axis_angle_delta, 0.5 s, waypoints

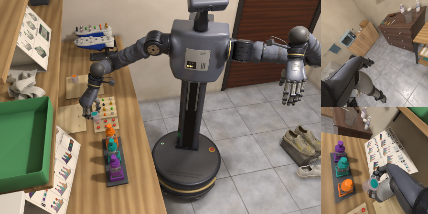R 416 -472 219, -2 9 -100, 91 -42 -5, 34, tips 15 22 124, 24 70 125, 6 70 125, -10 42 57, -22 41 52. L 421 354 471, 0 0 -100, -100 0 0, 96, tips 15 12 123, 21 -106 124, 4 -106 125, -13 -107 122, -28 -104 102. Base. Camera 1352 -10 1184, -73 -10 -68, -15 99 1

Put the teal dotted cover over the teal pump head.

right position: 10.2 9.3 0.2; rotation: -0.86 -0.38 0.34 6.3; gripper: 1.9; thumb: 0.1 1.9 -0.5; index: -0.1 -1.0 -0.3; middle: 0.0 -1.0 -0.3; ring: 0.0 0.0 0.0; little: 0.1 -0.1 0.1
left position: 0.0 0.0 0.0; rotation: -0.81 0.57 -0.14 0.1
base: 0.0 0.0 0.0
